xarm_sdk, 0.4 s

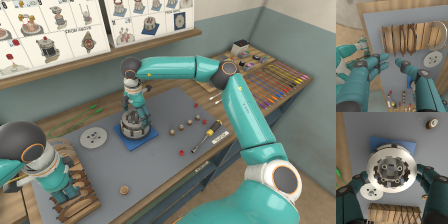R 577 -104 120, -1 -1 -100, -98 -20 1, 103, tips 0 -61 145, 12 59 146, -12 59 146. L 407 190 188, 6 -7 -100, 99 -14 7, 13, tips 0 16 145, 12 -15 147, -12 -15 146. Base. Camera 130 133 692, 50 -47 -73, -60 -79 9
right.set_servo_cartesian([576.7, -104.1, 120.1, 179.3, -0.4, -78.3])
right.set_gripper_position(693)
right.move_thumb(0.0, -61.3, 145.3)
right.move_index(11.5, 58.6, 146.4)
right.move_middle(-11.5, 58.7, 146.3)
left.set_servo_cartesian([406.7, 190.1, 188.1, 176.2, 3.4, 81.8])
left.set_gripper_position(90)
left.move_thumb(0.0, 15.6, 145.2)
left.move_index(11.5, -14.9, 147.0)
left.move_middle(-11.5, -14.9, 146.5)
base.move(0.0, 0.0, 0.0)

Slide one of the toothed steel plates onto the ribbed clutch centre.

right.set_servo_cartesian([576.4, -103.7, 116.2, 179.4, -0.3, -78.4])
right.set_gripper_position(594)
right.move_thumb(0.0, -57.9, 145.7)
right.move_index(11.5, 56.0, 146.7)
right.move_middle(-11.5, 56.5, 146.9)
left.set_servo_cartesian([390.1, 203.4, 152.4, 180.0, -0.1, 89.9])
left.set_gripper_position(91)
left.move_thumb(0.0, 15.7, 145.2)
left.move_index(11.5, -15.0, 147.0)
left.move_middle(-11.5, -14.4, 146.4)
